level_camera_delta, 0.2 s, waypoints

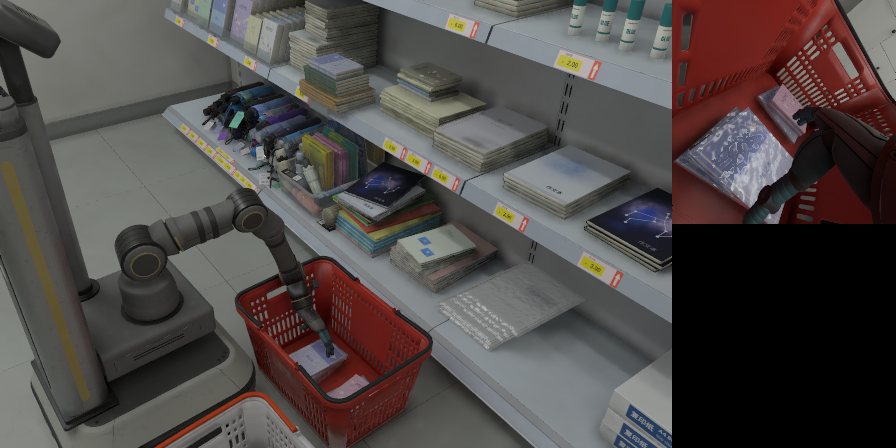R -59 1275 1276, -4 100 -5, 61 -1 -79, 81, tips 13 -29 91, 18 107 92, 4 107 93. Base. Camera 1378, 0 56 83, 100 0 0

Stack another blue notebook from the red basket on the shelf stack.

R499509499500501500500t500502502i500500500m500500500
